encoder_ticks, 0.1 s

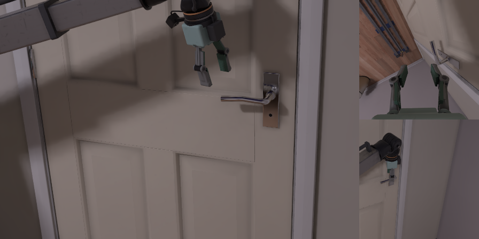R joints -11 106 196 186 10 -95 35, 881 197 1049, 15 21 -96, 36 90 26, 55. Torso joints 547. Camera 1295 -1000 1469, -36 85 -39, 93 37 -4
1928,3253,196,186,2167,970,2447,55,547

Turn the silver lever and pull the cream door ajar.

1913,3237,186,176,2201,1037,2351,55,547
